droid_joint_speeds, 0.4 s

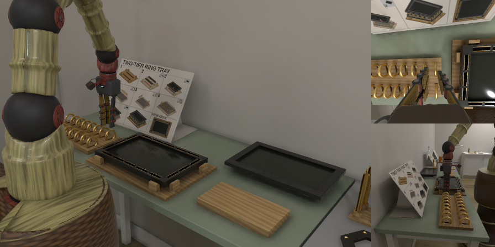R joints -37 19 34 86 4 40 30, 496 374 75, 0 6 -100, 6 -100 -6, 24. Torso joints 248. Base. Camera -325 -807 635, 68 63 -37, 69 -73 2

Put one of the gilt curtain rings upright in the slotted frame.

[0.00, 0.05, 0.03, -0.01, -0.01, -0.07, 0.00, 0.82, 0.000, 0.000, 0.000, 0.000]
